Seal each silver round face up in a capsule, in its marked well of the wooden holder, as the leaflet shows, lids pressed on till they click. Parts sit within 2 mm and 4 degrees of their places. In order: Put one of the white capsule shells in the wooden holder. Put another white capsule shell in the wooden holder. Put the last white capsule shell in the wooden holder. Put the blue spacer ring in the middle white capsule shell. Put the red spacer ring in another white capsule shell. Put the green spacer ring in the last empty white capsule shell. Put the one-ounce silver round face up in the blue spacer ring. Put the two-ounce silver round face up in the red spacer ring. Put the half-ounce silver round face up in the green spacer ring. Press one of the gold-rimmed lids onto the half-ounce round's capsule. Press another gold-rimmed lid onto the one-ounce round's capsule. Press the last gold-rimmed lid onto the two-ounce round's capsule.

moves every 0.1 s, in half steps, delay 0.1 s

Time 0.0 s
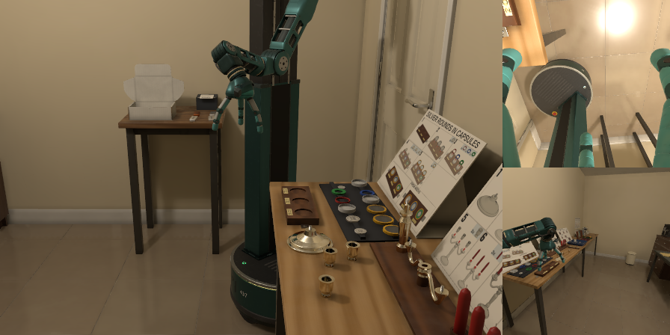C519 R489596657496600494417500556148t500416653i573542653m427542653e521551718

hold
R514502492496498502500t500506500i495497500m505497500
R537508477492496504500t500512500i490494500m510494500
R563512464488494504500t500511500i490494500m510494500
R581510456482494505500t500508500i491495500m509495500
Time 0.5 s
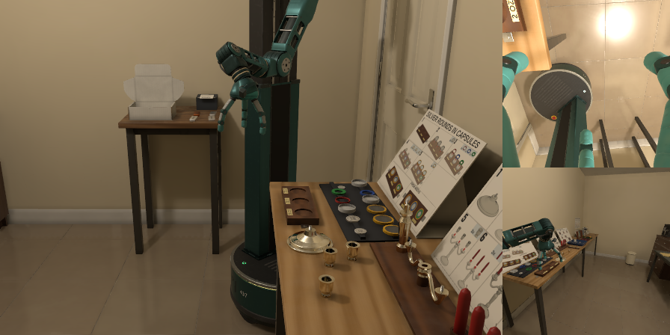C519 R496597653494599489416501554130t500427653i563537653m437537653e526554719

R591508455480492507500t500506500i491495500m509495500
R595506461478492507500t500505500i491495500m509495500
R597504467478492505500t500506500i491495500m509495500
R599500473478490503500t500507500i491495500m509495500
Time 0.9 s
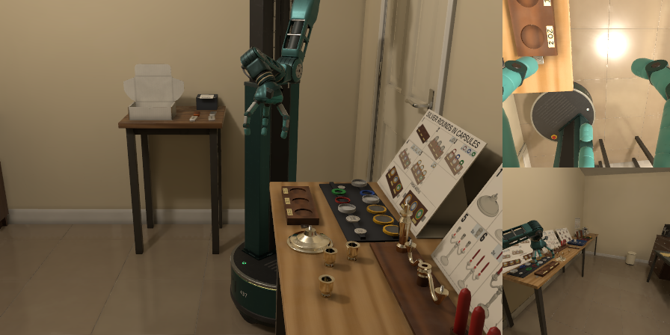C519 R516598644491596474413505548108t500434653i553530653m447530653e538560723

R597496479478490501500t500508500i496498500m503498500
R598492485476490499500t500508500i497498500m503498500
R600488491476490499500t500497500
R598484499478492499500t500506500i485491498m515491498
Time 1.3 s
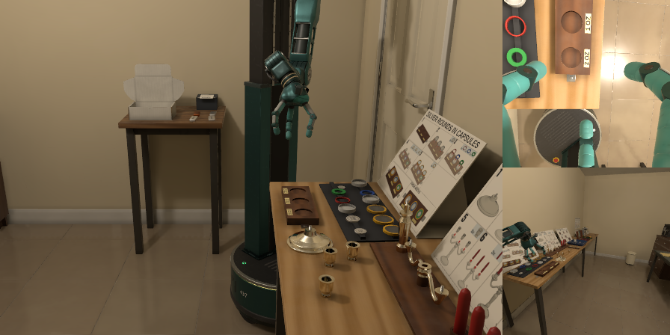C519 R537597640493590458409512541096t500442653i548527653m452527653e547564731

R596480505478492497500t500500499i499499500m501499500
R596476511478490495500t500505499
R595472517478490495500
R595470525478490495500t500502500
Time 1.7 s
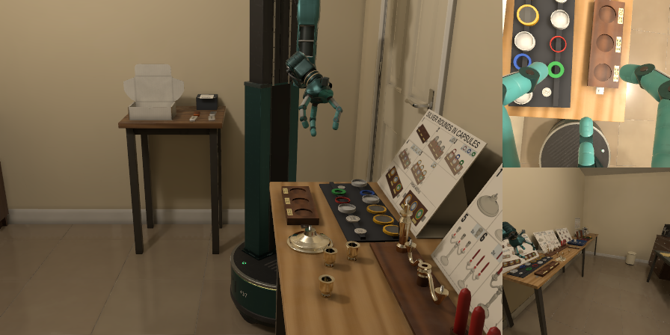C519 R558591642498583444408520532090t500445652i545526653m455526653e553567742

R591466531478490493500
R585462536478490491500
R581458542478490489500
R577454546480490489500
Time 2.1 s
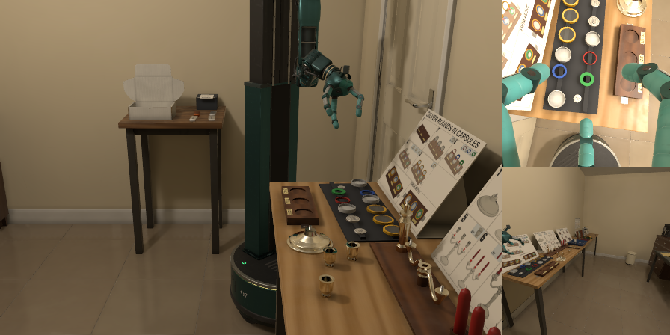C519 R577583649507572431407530522090t500446652i546527653m454527653e556568755

R571452550480490489500
R566450554482490487500
R556454552484490486500
R543458545486492488500
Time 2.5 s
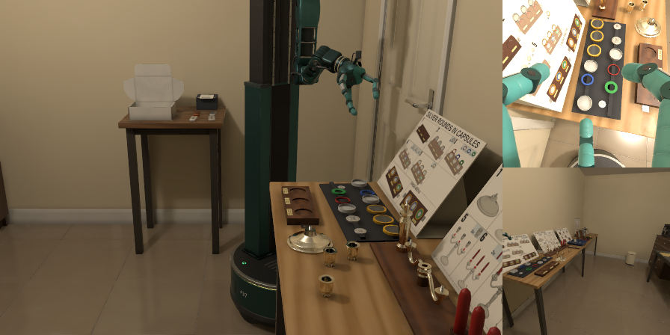C519 R591572660518561423409540511090t500446652i546527653m454527653e553567767

R527472529490494492500
R512488512
hold
R500500498
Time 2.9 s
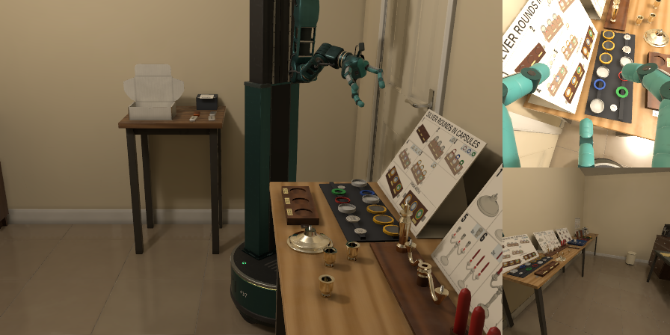C519 R595568664522557421410543507090t500446652i546527653m454527653e552567770

hold
B500500498
B500500494
B500500487
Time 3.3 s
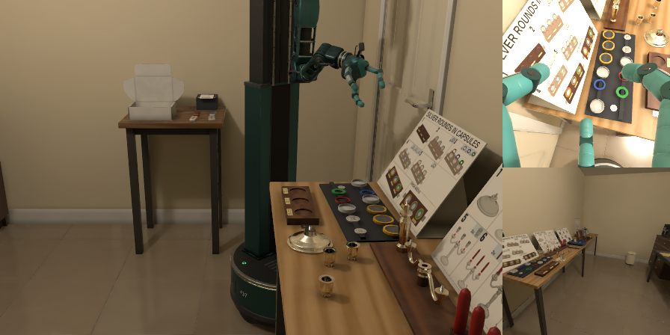C519 R594568663521557421410544508090t500446652i546527653m454527653e552567770

B500500479
B500500472
B500500466
R498500500 B500500461
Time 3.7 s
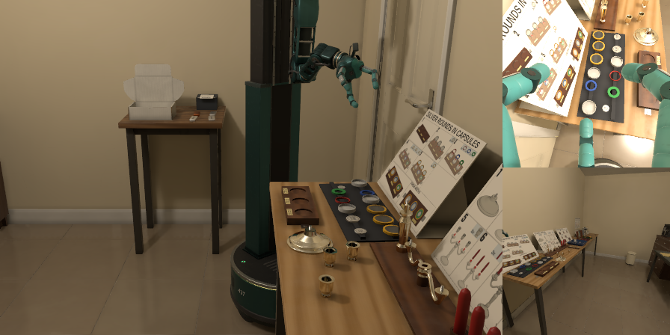C519 R586568659515557419411544514090t500446652i546527653m454527653e552567769

R498500500 B500500455
B500500449
B500500443
B500500439
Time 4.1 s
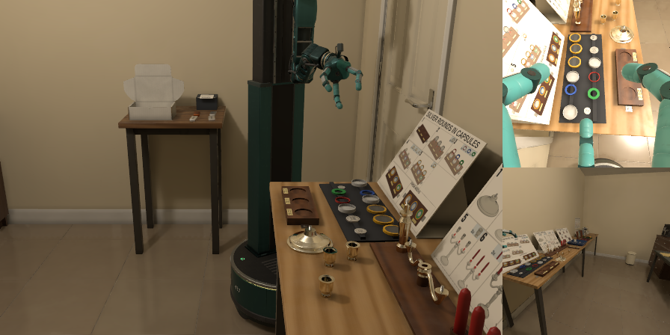C519 R569568654503557418414544527090t500446652i546527653m454527653e552567768

R498500500500502500500 B500500434
B500500430
B500500426
R500500500 B500500423
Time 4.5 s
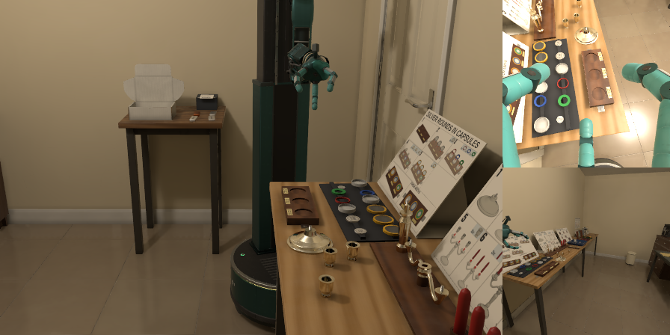C519 R544568652486557419422543545090t500446652i546527653m454527653e551567766

B500500419
B500500417
B500500415
B500500414
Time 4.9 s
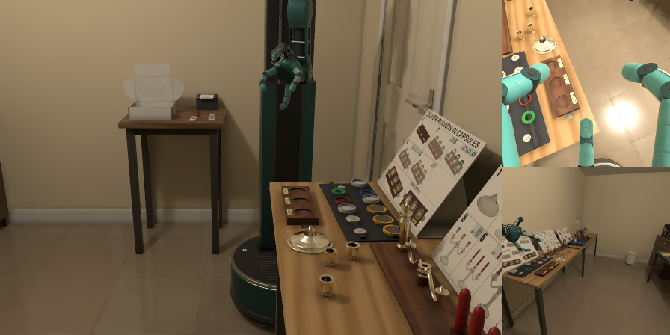C519 R515569655466557425435544562090t500446652i546527653m454527653e550567765

B500500414
B500500413
B500500413
B500500413
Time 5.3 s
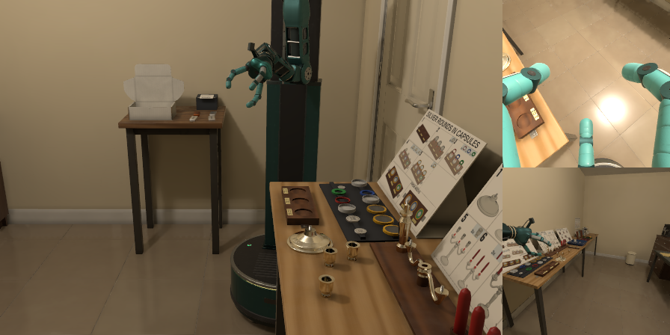C519 R487569665449557436453544577090t500446652i546527653m454527653e548567763

B500500415
B500500417
B500500419
B500500422
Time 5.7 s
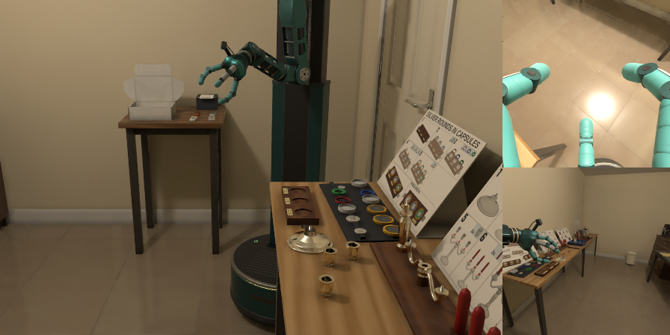C519 R463569682435557451473544586090t500446652i546527653m454527653e546567762

B500500426
B500500430
B500500433
B500500438
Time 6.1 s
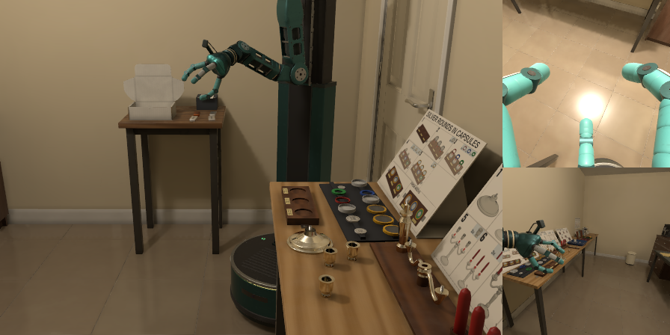C519 R446569701426557466492544590090t500446652i546527653m454527653e544567761

B500500443
B500500449
B500500455
B500500461
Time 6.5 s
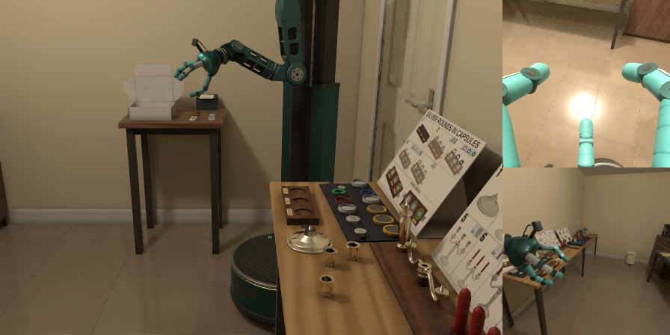C519 R436569717421557478506544590090t500446652i546527653m454527653e542567761

R500500498 B500500467
B500500473
B500500479
B500500486
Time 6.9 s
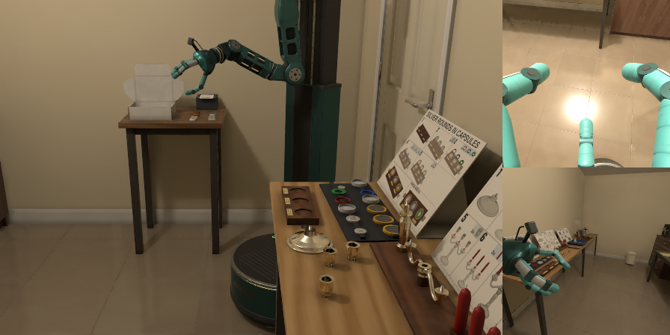C519 R432569726420557484514544589090t500446652i546527653m454527653e542567762

R502500498500498500500 B500500493
B502500498
B508500501
B517500502
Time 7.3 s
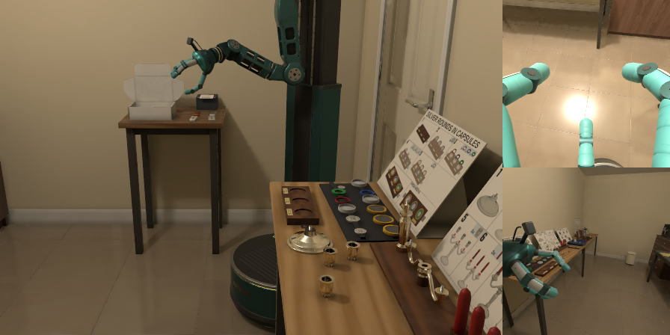C519 R431568727419557484514544589090t500446652i546527653m454527653e540567761

B526500503
B535500503
B543500503
B549500504
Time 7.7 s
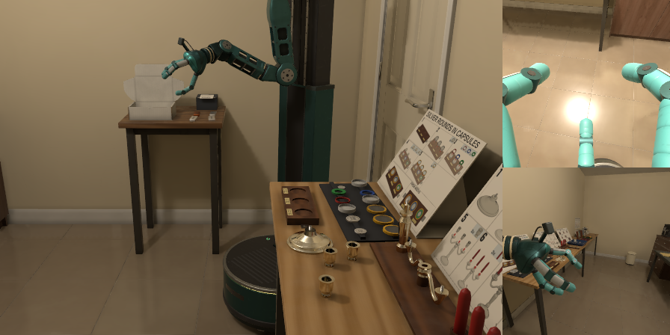C519 R420568718420557484513544589090t500446652i546527653m454527653e529567753

B555500505
B560500505
B564500505
B568500505
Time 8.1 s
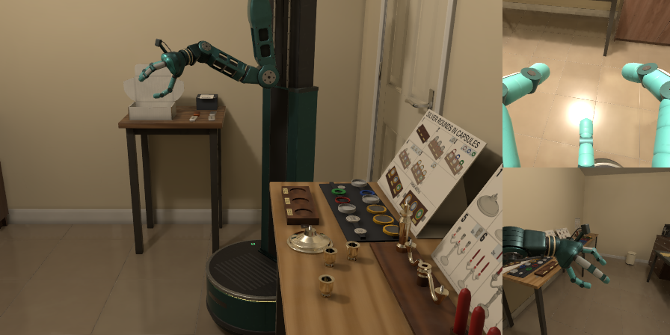C519 R400568701420557483512544589090t500446652i546527653m454527653e509567738

B571501506
B573501506
B573500504
B571500503
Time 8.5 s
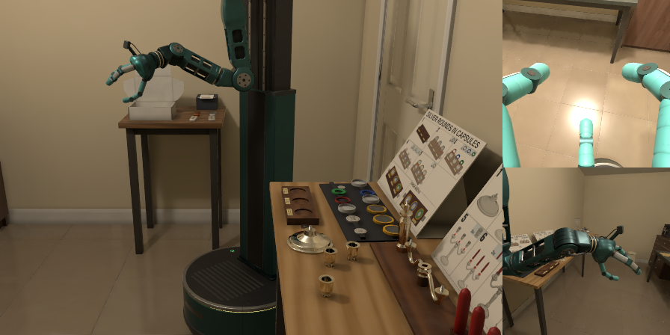C519 R376569681420557482511544589090t500446652i546527653m454527653e485567719

B569500505
B566500506
B562500505
B557500505
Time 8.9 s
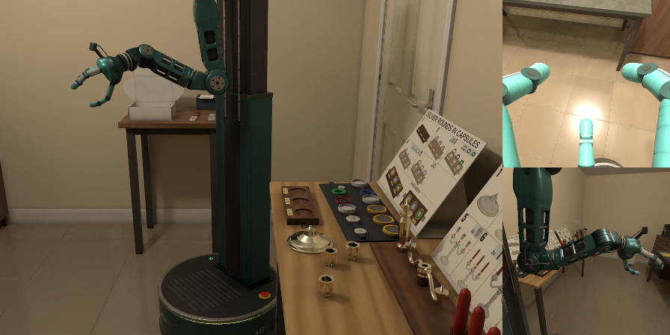C519 R355569662420557481510543590090t500446652i546527653m454527653e463567702

B552500504
R502498502 B544500504
B537500503
B529500502
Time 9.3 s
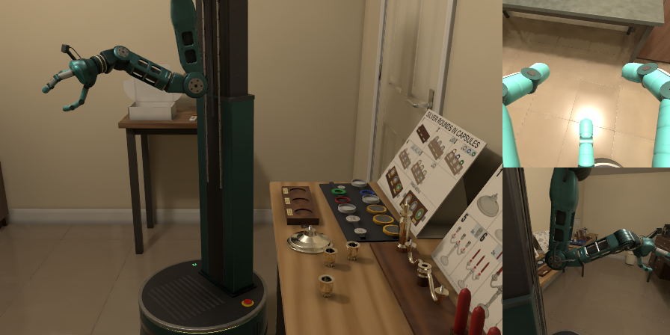C519 R340569648421558480509543590090t500446652i546527653m454527653e448567690

B521500502
B512500501
B504500501
B502500503
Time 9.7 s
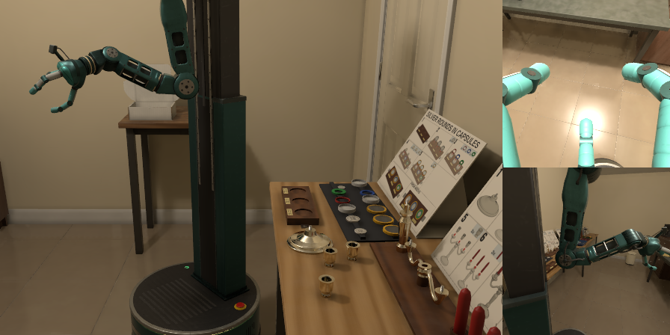C519 R335569644421558480508543590090t500446652i546527653m454527653e443567686

B504500509
B507500516
B509500523
B512501529
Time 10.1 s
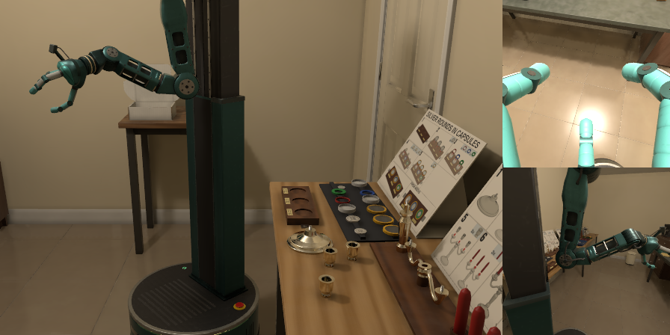C519 R336568638422557476504544590090t500446652i546527653m454527653e441567684

B515501535
R502500498 B518501540
B520501544
B522501550
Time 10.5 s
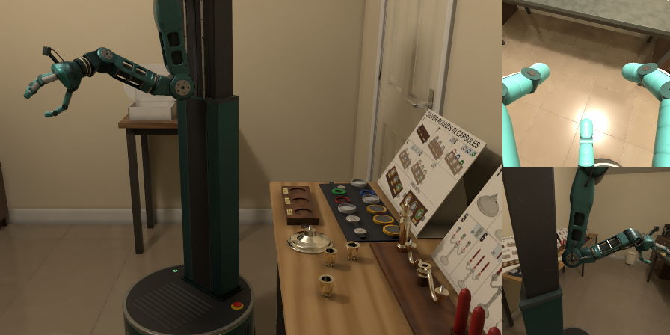C519 R338568621425557467494544590090t500446652i546527653m454527653e437567679

B523501555
B526502561
B528502565
B530502568
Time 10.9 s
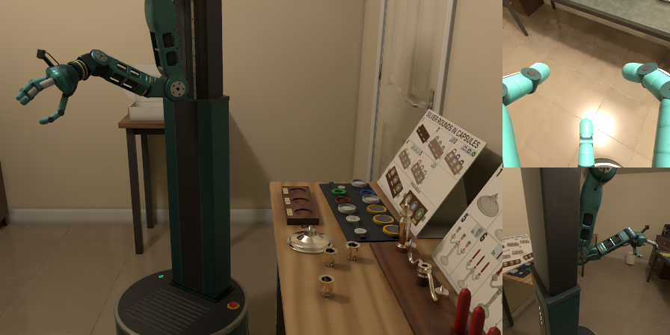C519 R345568596432557454478544587090t500446652i546527653m454527653e433567671

B531502570
R502500498 B533503575
B534503578
B535503580
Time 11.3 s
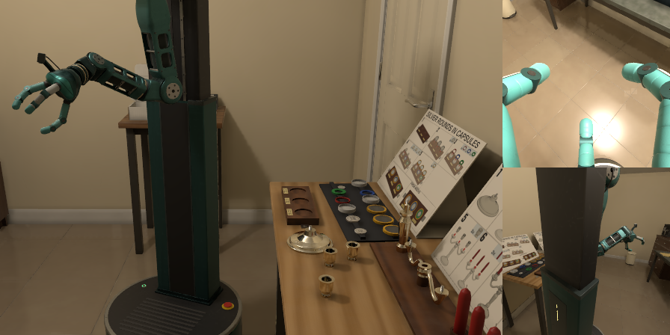C519 R360569567444557440459544580090t500446652i546527653m454527653e429567659

B535503581
B536503584
B537503585
B538504586
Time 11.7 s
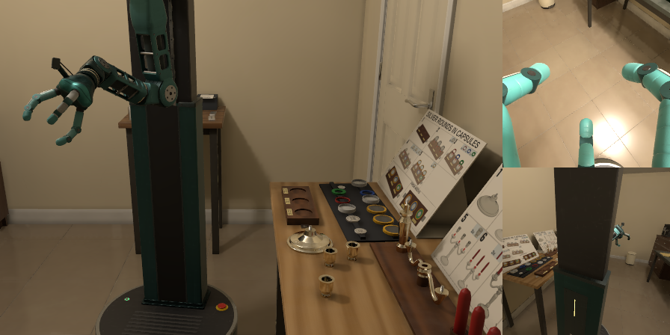C519 R384569539460557428441544568090t500446652i546527653m454527653e427567645

B538504587
B537504585
B537504584
B537504583
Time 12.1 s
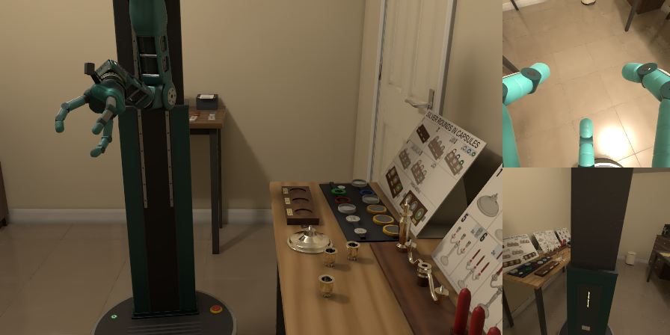C519 R415569516480557421425544550090t500446652i546527653m454527653e430567631

B536503582
B535503581
B534503580
B534503577
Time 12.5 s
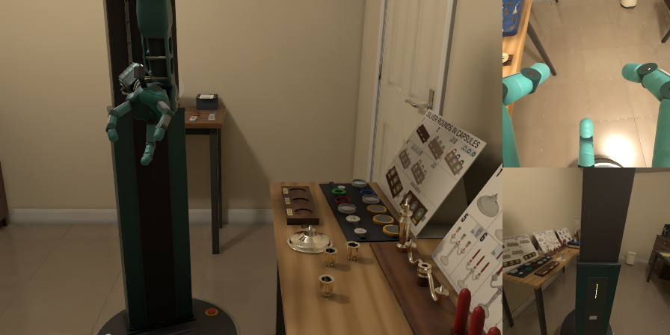C519 R449569504500557418415544530090t500446652i546527653m454527653e435567618

B532503573
B530503570
B529503566
B527503561
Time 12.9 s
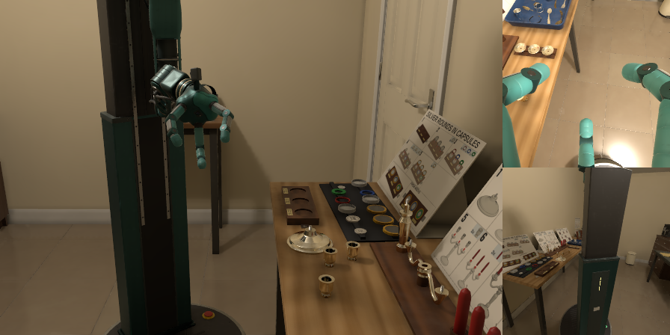C519 R481569500518557420411544511090t500446652i546527653m454527653e442567609

B525502556
B523502550
B521502546
R498500500 B519502541
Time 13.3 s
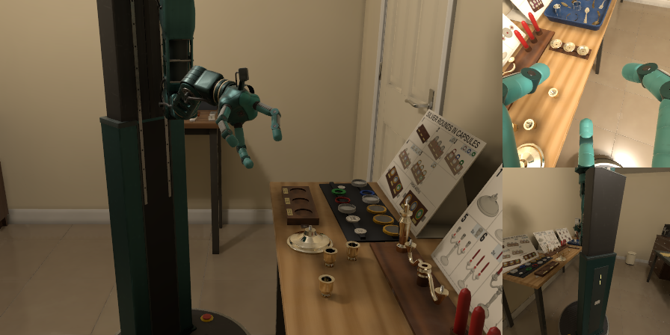C519 R505569502531557424410543496090t500446652i546527653m454527653e449567603

B516502536
B514502530
R498498500 B511501525
B509501519
